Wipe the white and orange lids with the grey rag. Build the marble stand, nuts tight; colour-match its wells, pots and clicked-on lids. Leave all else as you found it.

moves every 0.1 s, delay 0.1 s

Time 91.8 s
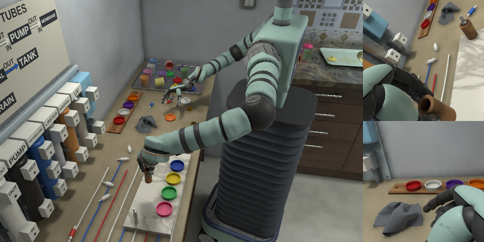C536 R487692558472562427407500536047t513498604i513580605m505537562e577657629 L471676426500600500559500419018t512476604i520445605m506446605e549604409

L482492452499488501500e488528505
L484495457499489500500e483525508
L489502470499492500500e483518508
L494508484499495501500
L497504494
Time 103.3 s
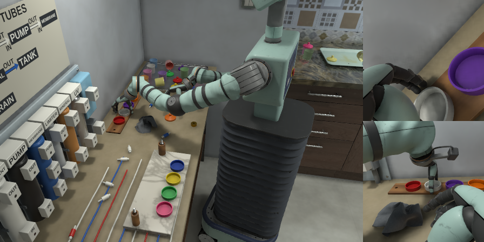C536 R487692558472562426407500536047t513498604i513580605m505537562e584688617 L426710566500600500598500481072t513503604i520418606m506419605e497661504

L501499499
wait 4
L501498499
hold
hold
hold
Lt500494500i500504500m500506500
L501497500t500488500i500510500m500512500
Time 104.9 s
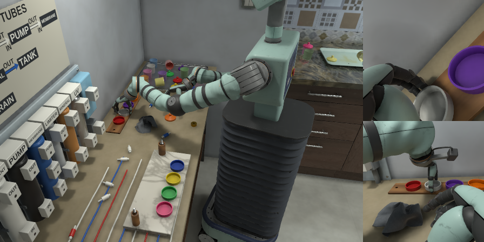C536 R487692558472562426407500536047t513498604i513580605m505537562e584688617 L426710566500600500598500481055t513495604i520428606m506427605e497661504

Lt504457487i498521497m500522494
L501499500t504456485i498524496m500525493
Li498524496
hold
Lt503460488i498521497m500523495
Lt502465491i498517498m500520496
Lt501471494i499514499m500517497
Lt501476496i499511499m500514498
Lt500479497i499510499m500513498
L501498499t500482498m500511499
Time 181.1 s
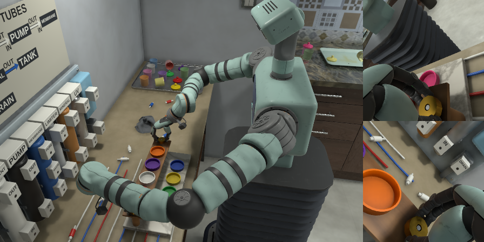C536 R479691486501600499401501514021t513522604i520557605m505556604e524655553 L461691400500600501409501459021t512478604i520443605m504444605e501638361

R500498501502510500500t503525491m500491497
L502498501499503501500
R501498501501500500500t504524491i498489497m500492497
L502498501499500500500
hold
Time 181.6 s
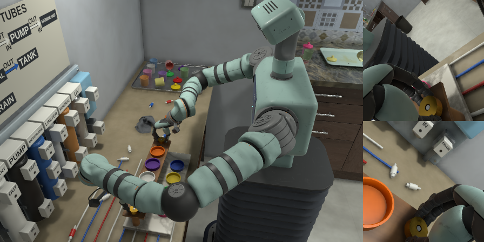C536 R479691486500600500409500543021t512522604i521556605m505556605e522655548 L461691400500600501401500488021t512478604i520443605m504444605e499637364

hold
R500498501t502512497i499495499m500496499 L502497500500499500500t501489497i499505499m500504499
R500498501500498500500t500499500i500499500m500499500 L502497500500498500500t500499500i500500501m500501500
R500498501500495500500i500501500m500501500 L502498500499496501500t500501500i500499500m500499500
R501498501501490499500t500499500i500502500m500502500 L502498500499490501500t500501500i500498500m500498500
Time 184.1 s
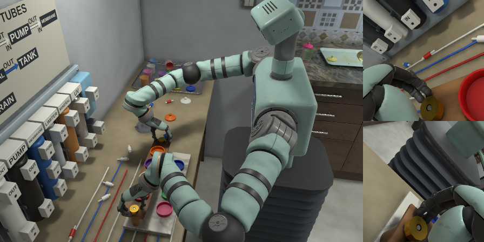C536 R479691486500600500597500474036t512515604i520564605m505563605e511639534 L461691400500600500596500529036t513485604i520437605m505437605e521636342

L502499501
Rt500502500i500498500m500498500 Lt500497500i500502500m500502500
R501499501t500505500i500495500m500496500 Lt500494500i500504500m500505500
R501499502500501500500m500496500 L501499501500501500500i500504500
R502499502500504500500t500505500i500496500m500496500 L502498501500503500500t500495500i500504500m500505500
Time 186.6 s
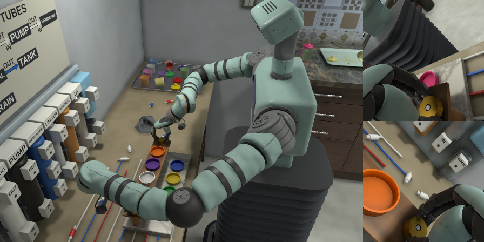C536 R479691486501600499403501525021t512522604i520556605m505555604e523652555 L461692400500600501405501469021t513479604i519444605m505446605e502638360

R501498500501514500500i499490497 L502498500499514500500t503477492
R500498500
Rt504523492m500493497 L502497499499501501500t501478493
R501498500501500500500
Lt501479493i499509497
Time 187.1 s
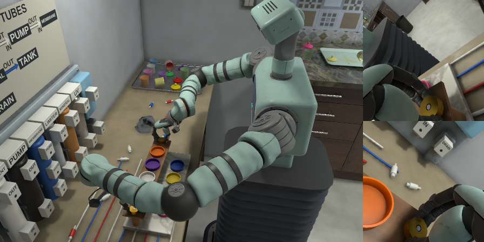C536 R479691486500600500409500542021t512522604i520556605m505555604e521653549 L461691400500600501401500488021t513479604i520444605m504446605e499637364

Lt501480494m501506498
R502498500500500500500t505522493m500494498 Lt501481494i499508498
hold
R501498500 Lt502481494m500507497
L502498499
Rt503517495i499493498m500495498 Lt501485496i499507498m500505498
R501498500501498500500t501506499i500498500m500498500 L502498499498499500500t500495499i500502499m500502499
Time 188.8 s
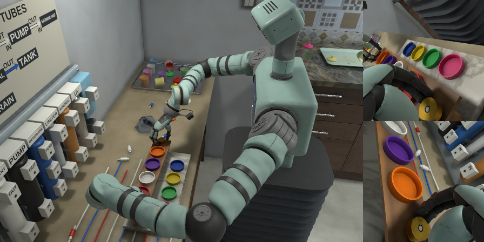C536 R480692486501600502420501440036t512514605i520563605m505564605e529648567 L462691400500600499463499407036t513486604i520437605m505437605e514637347

R499498501499445499500 L501499500500443501500
R500498501499448499500 L501498500500448501500
R501498500498452499500 L502498501501452501500
R501498500499454500500 L503498502501454501500
R501498500500454500500 L503498502500456500500
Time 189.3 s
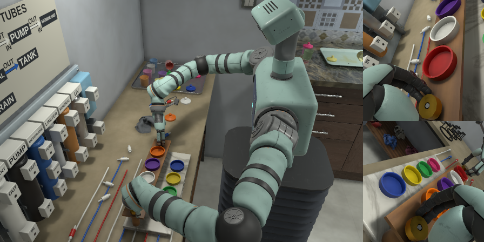C536 R479691486500600501508501400036t512515605i520563605m505563605e524644562 L461692399501600499560498420036t513485604i520437605m505437605e528625337

R501498500500454500500 L501498501500454500500e500518501
R502499500500450500500 L500498500500449501500
R502499500501448500500 L500497500500447502500
R501499501501456500500 L500497501500456502500
R501498501501469501500 L500497501499468501500
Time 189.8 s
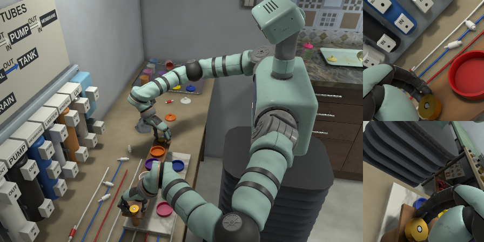C536 R479691486500600499585499447036t512515605i520563605m505563605e513640541 L462692400501600500600499500036t513485604i520437605m505437605e526633338

R501498501501483501500 L501498501499483501500
L502498502499495500500
L502498501
R502499501
hold
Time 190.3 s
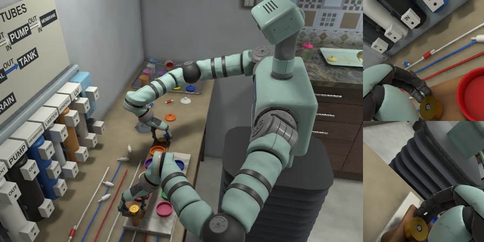C536 R479691486500600500597500474036t512515605i520563605m505563605e511638534 L462691400500600500596500529036t513485604i520437605m505437605e521638342

hold
Rt500506500i500495500m500496500 Lt500495500i500504500m500505500
R502498501500501500500 L501499501500501500500
R502498501500504500500m500496500 L501499501500503500500i500504500m500505500
R501499501500508500500t500505500i500495500m500496500 L501498501500507500500t500496500i500504500m500505500
R501499501500516500500t500504500m500496500 L502498501500516500500t500501500i500504500
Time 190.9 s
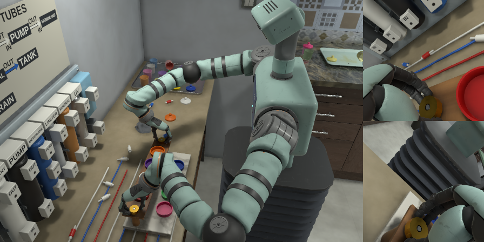C536 R479691486500600500596500473028t512519605i520559605m505560605e511638535 L461691400500600500596500528028t513481604i520440605m505441605e522638342

R502499501500525500500t501500500i499500500m500501500 L502498501500525500500i500504500m501500500
R502499501500537500500t502515496i499493498m500494498 L502499501500537500500t501488497i499505499m500506498
R502499502499547501500t505530488i498486496m500487495 L502499501500547499500t502473490i498512496m500513494
R502499502499549501500t506537482i498482493m499484493 L503498501501549499500t505461481i497519493m499519491
R502498502499547500500t506533484i497483494m499486494 L503498501501548500500i497520493m499519491
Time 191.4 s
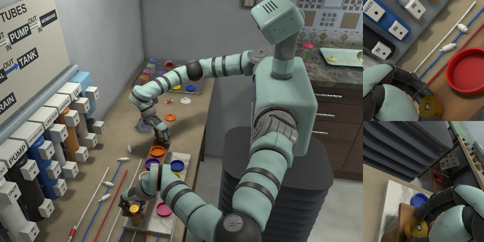C536 R479692486500600501565501424022t511523604i520557605m505557604e517642549 L461692400501600499595498470022t513478604i520443605m505444605e528629337

R502498501499546500500t506532486i497482494m500485494 L502498501501546501500m499520491
R502498501499546500500t506529488i497483495m500486495 L502497501500545500500t505467484i497519493m499519491
R502498501500547500500t505527489i498484495m500488496 L502497501500548500500t504471487i498516494m499516493
R502498500500550501500t505523491i498487496m500490496 L502498502501551500500t504475491i499513496m498514495
R503499500500552501500t504520493i498488497m500492497 L502498502501553500500t503479493i499511497m499512496
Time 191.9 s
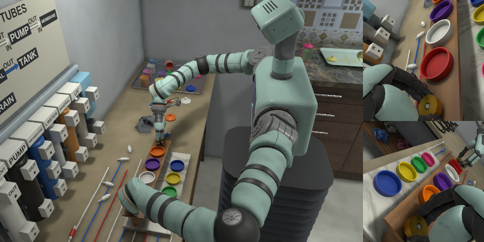C536 R479692486501600501481501402021t512524604i520558605m505556605e527643566 L461692399500600499537499407021t512477604i519443605m506444605e526629338

R503499500499552500500t503517495i498490498m500494498 L503497502500554500500t503481494m499511496
R502499500499553500500t503516496i499491498m500494498 L503498501500554500500t503483495i499509498m500509497
R502499500500554500500t503515496 L503498501499553500500t503484496i499508498
R501499500501554501500t504515496i499492498m500495499 L503497501499553500500m500508497
R501499500501553501500 L502497500499553500500t503483495i499507498
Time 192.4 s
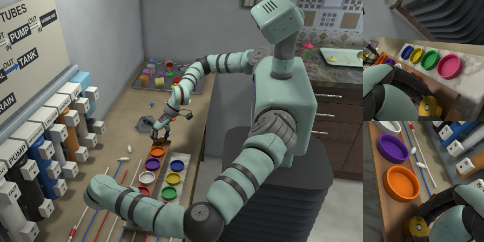C536 R479692486501600500407501464022t511522604i520557605m505556605e527646565 L461692400500600501441500420022t512479604i520444605m505445605e510638351

R501498500501548501500t504516495m500495498 L502498500499549500500t503483495i499506498m500506497
R501498500501538500500t504517495i499492498 L502498500499538500500
R500498500502525500500 L502497500499525500500t503480494i499507498m500507497
R500498500502511500500t504519494i498491497 L502497500499512501500t502478492i499510497m500509496
R500498500501503500500m500494498 Lt502476492i499511497m500510496
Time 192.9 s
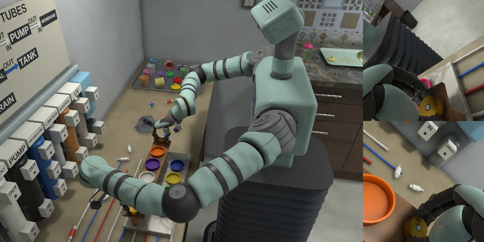C536 R479692486500600499408500540022t511522604i520556605m505556605e520649550 L461692400501600501401501485022t513479604i520443605m505445605e499637364

Rt505520494
Rt506522493i499490497
R501498500500500500500m500493497 L501498500500500500500
hold
L502498500
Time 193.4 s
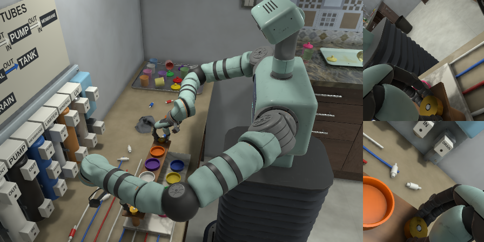C536 R479692486500600499409500542022t511522604i520556605m505556605e520649549 L461692400500600501401500488021t513478604i520444605m504445605e499637364

R501498500
Rt504515496i499493498m500495498 Lt500484495i499507498m500506497
R500498500501499500500t501503500i500498500m500499500 L502498499499498500500t500496499i500502499m500502499
R500498501502497500500t500499500i500501500m500501500 L502497499498497500500t500501500i500499500m500499500
R500498501502495500500t500499500i500502500m500502500 L502497499499495500500t500501500i500498500m500499500
R501498500501489499500t500499500i500502500m500502500 L502498499500489500500t501501500i500498500m500498500
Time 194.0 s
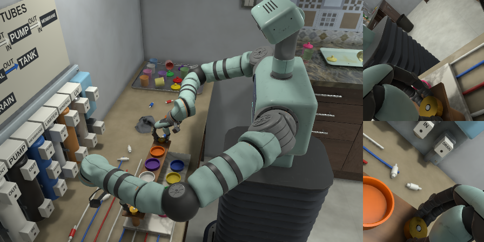C536 R479692486499600499409500541024t511520605i521557605m505557605e520649549 L461692400500600500401500486024t513480604i521443605m504444605e499637364

R501499500500475499500t500499500i500503500m500503500 L502498500500474500500t501501500i500497500m500498500
R501499501500462500500t501495499i500505500m500505500 L502498500499461500500t501505500i500494500m500493500
R502498502500457500500m500505500 L501498500500456500500i500496500
R502498501500459500500t502497500 L501498501500458501500m501495500
R501499501500465501500i499501500e510490520 L501498501500464501500t500501500
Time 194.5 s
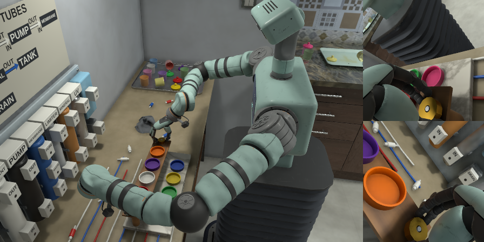C536 R479691486501600501400501490034t511516604i521562605m505562605e525649560 L461691400500600499422500437034t513485605i521437605m504438605e505638356

R500499501499473500500 L501498500501473500500
R500498501499486500500 L501499500501486500500t499499500i499499500
hold
hold
hold
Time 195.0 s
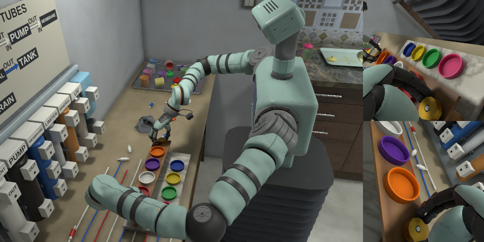C536 R479691486499600500412500452036t513515605i520563605m505564605e528646566 L461691400500600500453500412036t513485605i520437605m505436605e512638349

hold
R502499501
L502498501
R502499501
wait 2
Rt500502500i500499500 L501498501t500499500m500501500
R501499501500501500500t500506500i500495500m500496501 L501498501500501500500t500495500i500504500m500505500
R501499501500503500500 L501498501500504500500
R501498501500507500500t500505500i500495500m500496500 L501498501500507500500t500495500i500504500m500505500
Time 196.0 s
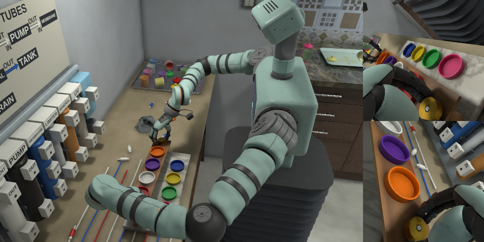C536 R479692486500600500412500453033t513517605i520562605m505563605e529646566 L462691400500600500452500412034t513484605i520437605m505437605e512638349

R502498500500516500500t500505500i500495500m500494500 L501498501500515500500t500496500i500504500m500505500
R502499500500524500500t501507499i500497500m500496499 L502499501499524500500t500501500i500504500m500504500
R501499501500527500500t503523492i499489497m500490496 L501499501499528500500i500504500m500500499
R501499501500529500500t506536483i498482493m499484492 L501498501500530500500t500491498m500504498
R501499500500530500500t506534484m499485493 L501498501500530500500t502475492i499509497m500511495
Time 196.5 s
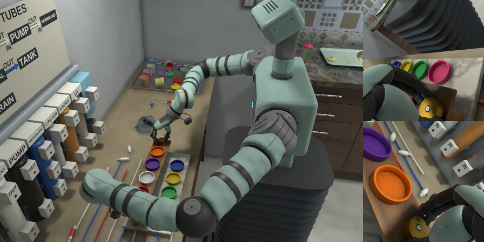C536 R479692486500600500401500485023t511522605i520558606m505557605e526648562 L461691400500600500426500433026t513482605i520443605m505442605e506638355

R501498500500529500500t506532486i497482494m499485494 L501498501500530500500t503466486i498514495m499516494
R500498500501529500500t508529488i496484495m500486495 L501498501500529500500t503465484i498515494m499516493
R500498501501526501500t509527490i497486496m500488496 L502498502499526500500t503464482i498516494m499517492
R501498501500516501500t509523492i497489497m500490497 L502498502499516500500t502465483
Rt510519494i498491497m500492497 Lt501468485i499514495m500515493
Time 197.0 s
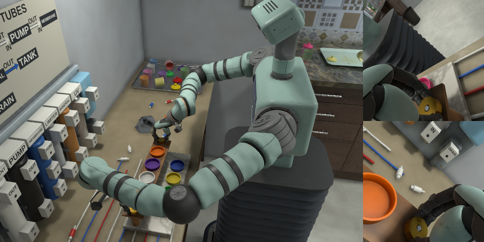C536 R479692486500600500407500537021t508523604i521556605m505556605e521651550 L461692400500600500402500482020t515477604i519445604m504444604e499637363

Rt510514496i498493498m500494498 Lt499471488i499513496m500514495
Rt510511498i498495499m500496499 Lt498475490i499511497m501512496
Rt507508498i499496499m500497499 Lt498482494i499507498m500508497
R501498501500500500500t502503500i500499500m500499500 L502498501500499501500t499493499i499503500m500503499
R501498501500499500500t499501500i501500500m500501500 L502498501500498501500t501500500i499500500m499500500
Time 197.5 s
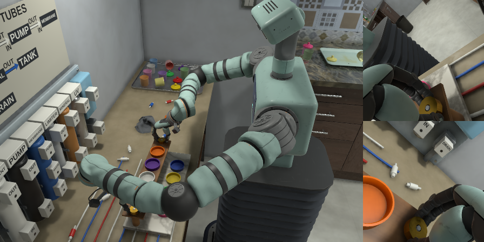C536 R479692486500600500409500542023t510521605i520557605m505557605e520651549 L461691400501600500401500487021t516478604i520444605m505444605e499637364

R501499500500496500500t499500500i500501500m500501500 L502498501500495500500t500501500i500499500m500499500
R501499500500491500500t500499500i500502500m500502500 L502498501500491500500t500501499i500498499m500498499
R502499501500474499500t500498500i499503500m500503500e509498520 L502498501500476500500t500501499i500498499m500498499
R502499501500457499500t501494500i500506500m500506500 L502498501500460500500t500505500i500494500m500494500
R502498501499449500500t502494500 L502498501500454501500t498506500i500493501
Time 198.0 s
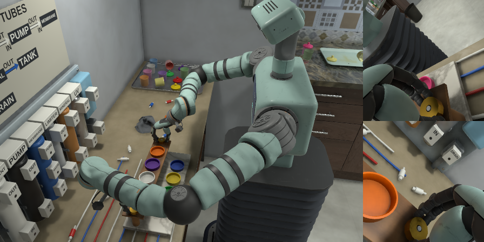C536 R479692486501600501403501522027t509519605i521559605m506559605e522650553 L461691400500600500405500468026t516481604i520442604m504442604e501638361

R502498501499447501500t503496500i500503500m500503500 L502498500500453501500i500495501m501496501
R501498501499446500500t503499500i499501500 L501498500500452500500t498501500i500499500
R501498501499446499500 L500499500501452500500
R500498501498447500500 L500499500501452501500
R499498501498450500500 L501499500500454501500t499499500
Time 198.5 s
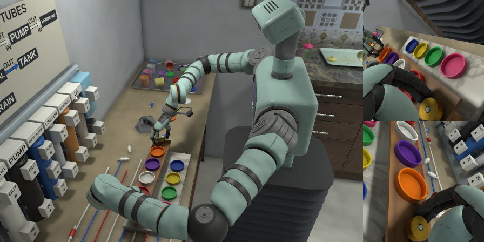C536 R480692486501600502429502430037t512514605i520564605m506564605e529644568 L462691400500600499467499406036t514486604i520437605m505437605e515638347

R500498500498458500500 L502498501501461501500i500499500
R501497500499469500500 L502498501501471501500
R501498501499483500500 L502498501501484500500
hold
hold
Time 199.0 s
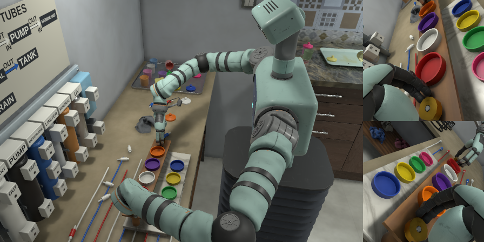C536 R479691486500600500487500401037t512514605i520564605m506564605e526642565 L462691400500600499527499404036t513485604i520436605m505437605e526631338

hold
Rt501507500i500494500m500494500 L501499501t500495500i500505500m500505500
Rt501512500i500489500m500489500 Lt500489500i500510500m500511500
R502499501501500501500t501512498i500495499m500495499 Lt500495500i500501500m500502500
Rt500501500i500498500m500499500 Lt501482495i499507498m500508497
R501499501500501500500t501515496i499492498m499492497 Lt503469487i498513496m499514493
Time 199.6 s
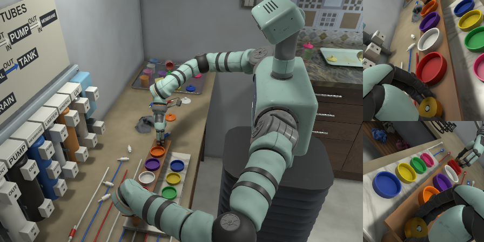C536 R479692486500600500489500401024t513521605i520558606m506558606e526642565 L461691400500600500529500404025t513480605i520442605m505442606e526632338

Rt503530488i498483495m499484493 Lt505461480i498519494m499519491
Rt506541478i497478491m499479490 Lt505463481m499519491
R501498501500502500500 L500498501499502500500t505462480i498519494m499521491
R502498501500512500500t506540478i497478491m499480490 L500498501500512500500
R502498501500522500500t506539479m498480491 L501498501500523500500i497518493
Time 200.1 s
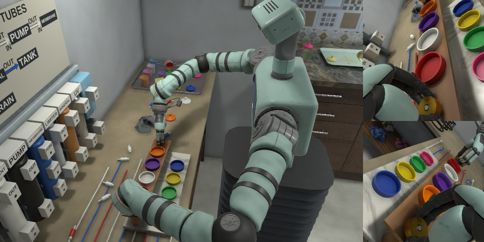C536 R479692486500600500487500401021t512523604i520556605m506556605e526642566 L462692400500600500528499404020t514476604i520444605m504443604e525632339

R501498501500528500500t508537481i497479492m498480491 L500498501500528501500t503463480i497517493m502519491
R501498501500528500500t510533484i496482493m500482492 L500498501500528500500t501465482i497516494m504517492
R500498500499518501500t511530487i496484494m503485494 L500498502500518500500t498467484i498516494m504516493
Rt511527489i496485495m503486495 Lt497471487i498515495m503514494
R501498501500501500500t511526490i496487496m501488495 Lt496470486i498514495
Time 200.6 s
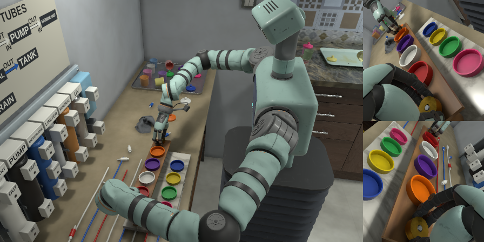C536 R479692486500600500449500414019t507524604i522555605m503556605e528640569 L461692400500600500487500401019t517476604i519444605m503445605e519637344

Rt511524491 L501498501500501500500i498514495
Rt511523492i496487496m500488495 Lt495471487i499513496m500514494
Rt511522492i497488496m500489496 Lm500514494
R501498501500503500500t511523492 L501498502500501500500t495472488
R502498501500513500500i497487496m500488496 L501498502500509500500
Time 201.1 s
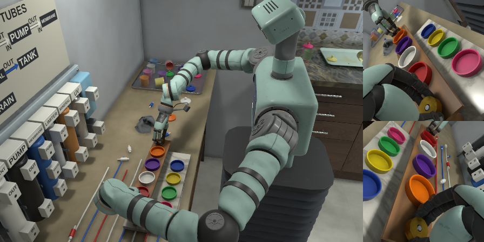C536 R479692486500600500447500415021t509523604i521556605m505556605e528640569 L461692400500600500484500401020t516477604i520444605m504444605e518637344

R502498501500521500500t512526490i497486495m500488495 L501498502500517501500t495472488i498512496m501513494
R501498501500516500500 L501498502500518501500
L501498502499515500500
R501498501500502500500t514526490m499487495 L501498502499509500500
hold
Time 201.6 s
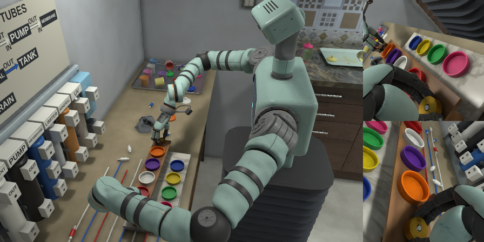C536 R479692486500600500430500428021t508523604i521556605m506557605e528641569 L461692400500600500461500408020t515477604i521445605m506443605e514639348

hold
Rt515527489i497485495
hold
Lt495471487i497512496m499514494
hold
Rt516527489i496485495
hold
Lt496470486i498513495m500515493
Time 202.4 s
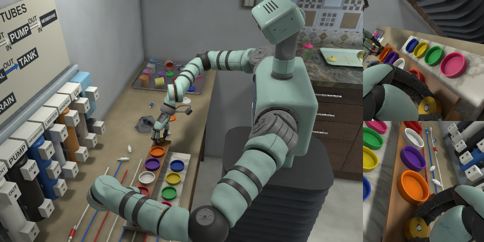C536 R479692486500600500430500429021t509522604i521556605m505556605e529641569 L462692399500600499459499409020t514477604i520444605m505443605e514639348

hold
R502497500500506500500 L501498502500507500500t496469486
R502497500500515500500 L501498502500518500500t496468485i498514495m500516493
R501498501500516501500 L500498503500524500500
R500498502500509501500t508525490m499486494 L500498503500522500500t496467484
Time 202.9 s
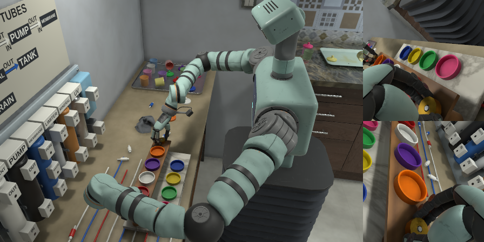C536 R480692486500600500422500438020t518523604i521555605m505557606e528641568 L461692399500600499444500417020t514477604i520445604m505444605e511639350

Rt506526490 L501498503500516500500
Rm500485494 L501498503500508500500
Rt505526490
hold
hold
Rt503514496i498493498m499493497 L501498503500511500500
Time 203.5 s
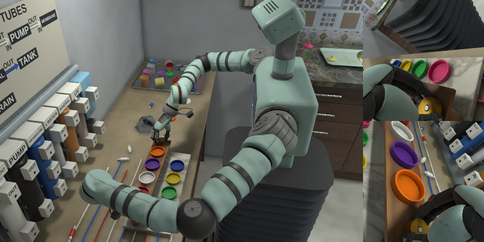C536 R480691486500600500419500441020t517523604i521554605m506557606e528642568 L461692399500600500430500428020t515477604i520445604m505444605e507639354

Rt501500500i500499500m499500500 L501498503500520500500
Rt500499500i500501500m500501500 L501498503500521500500
Rt501499500i500502500m500501500 L501498503500518500500
Rt501499500i499502500m500502500 L501498503500511500500t492467484
Rt500498500i499502500m500503500
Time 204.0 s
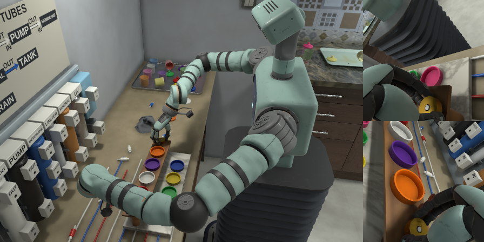C536 R479691486500600500419500442025t517520605i521556606m505559606e528642568 L461692400500600500414500449020t517477604i520444605m505444605e503639359

Rt498493500i499507500m500506500
R501499502t496494499i499507499m500504499
Rt496496499 Lt489467484i498515495m500514494
Rt497499500i500502500
L502498502500505500500
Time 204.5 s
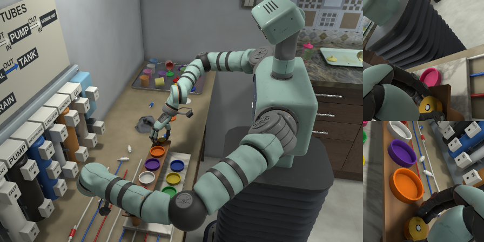C536 R479691486500600500419500442037t515514604i520564605m505564605e528642568 L461692400500600500412500452020t518477604i520444605m505445605e503639359

Ri500499500 L502498502500513500500
Rt499501500i500499500 L501498503500514500500
hold
L502498502
hold
